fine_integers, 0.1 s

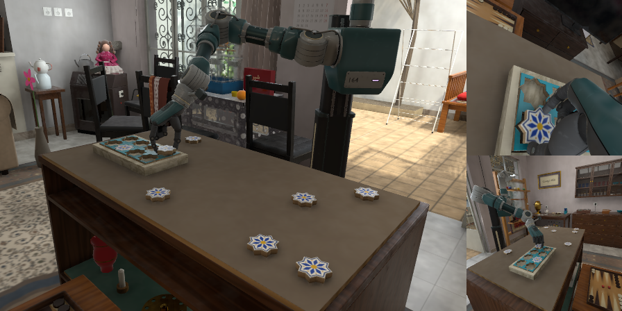R 267 -644 886, 0 0 -100, 39 -92 0, 30, tips 15 15 125, 15 75 125, 7 45 63, -10 42 56, -22 42 51. Base. Camera 1310 -495 1229, -94 5 -33, 5 100 3
26686,-64385,88587,-30770,-6291,-18,2986,1454,1493,12468,1469,7476,12538,665,4482,6276,-1008,4245,5607,-2189,4212,5065,0,0,0

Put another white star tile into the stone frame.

26717,-64396,88122,-30771,-6287,-8,1441,1591,2730,12289,1652,6194,12330,665,4485,6268,-1059,4193,5671,-2135,4172,5086,-11,-20,0
